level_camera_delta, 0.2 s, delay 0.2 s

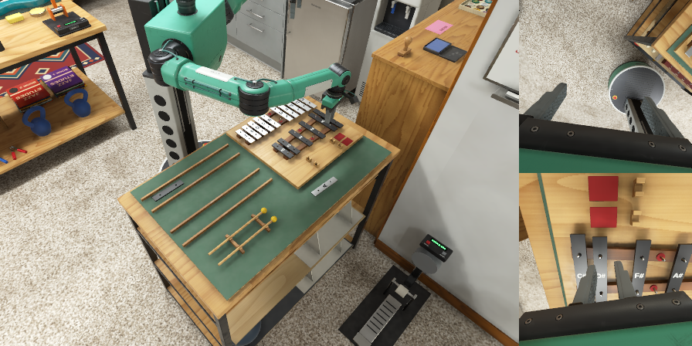R 293 957 1131, -1 100 0, -59 0 -81, 26. L 171 744 1656, 0 100 0, -33 0 -94, 110. Base. Camera 1054, 0 76 65, 100 0 0

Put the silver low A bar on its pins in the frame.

R482500378500440500508 L500500499500500500500 B500500500
